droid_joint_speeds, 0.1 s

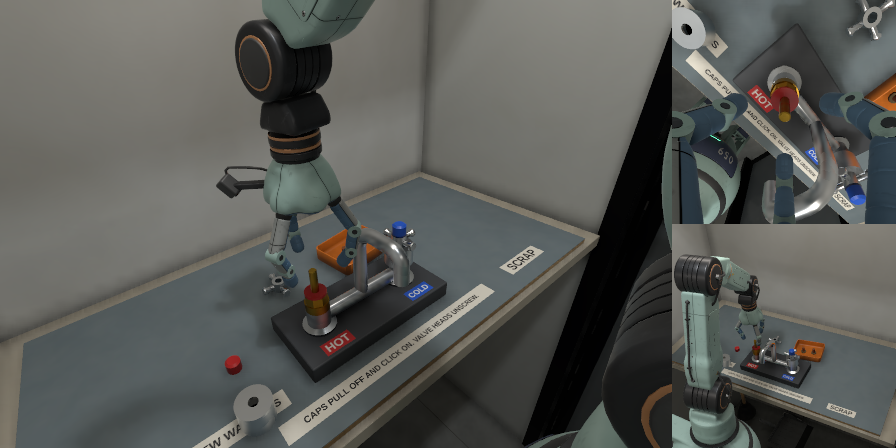R joints -11 2 123 -2 47 80, 351 72 169, 0 1 -100, 38 -92 0, 71, tips 0 -44 147, 38 21 147, -37 22 147. Torso joints 279. Base. Camera -1 254 456, 72 -47 -51, -58 -81 -8

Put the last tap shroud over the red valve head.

[-0.09, -0.11, -0.21, -0.10, 0.39, 0.06, 0.50, 0.000, 0.000, 0.000, 0.000, 0.000, 0.000, 0.000, 0.000, 0.000, 0.000, 0.000, 0.000, 0.00]
